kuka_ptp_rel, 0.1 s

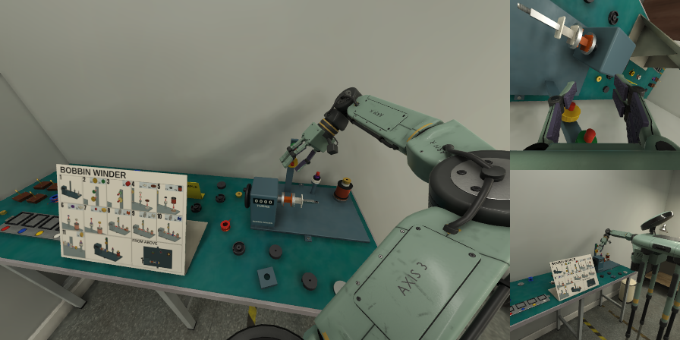R joints 57 120 -101 73 -22 90 168, 753 -50 222, -13 58 -81, -38 72 58, 62. Torso joints 607. Base. Camera 243 12 552, 80 11 -58, 14 -99 0

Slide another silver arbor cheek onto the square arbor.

PTP_REL {A1 0.05, A2 0.00, A3 0.02, A4 0.01, A5 0.01, A6 0.02, A7 -0.03}
SET_base({forward -0.8, left 10.3, turn_left 0.01})
